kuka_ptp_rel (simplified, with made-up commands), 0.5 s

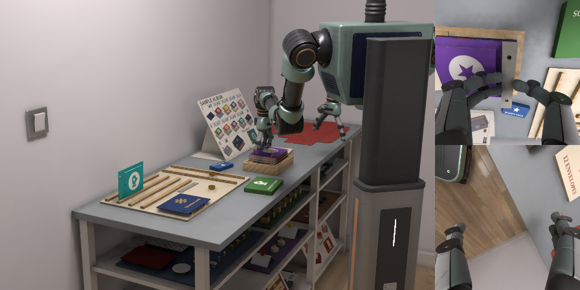R joints 37 -14 64 -10 -96 -18, 622 -115 136, 10 3 -99, 91 41 10, 126, tips 0 -81 142, 12 79 144, -12 80 144. L joints 26 -4 77 -5 -102 -39, 559 207 98, 2 1 -100, -76 65 -1, 14, tips 0 16 130, 12 -15 130, -12 -15 131. Torso joints 816. Base. Camera -1627 879 741, 94 -20 -26, -21 -98 0

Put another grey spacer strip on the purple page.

R: PTP_REL {A1 -0.03, A2 -0.01, A3 0.07, A4 -0.01, A5 -0.03, A6 -0.01}
L: PTP_REL {A1 -0.20, A2 -0.02, A3 -1.06, A4 0.00, A5 1.27, A6 0.09}
L: GRIP(0.0)
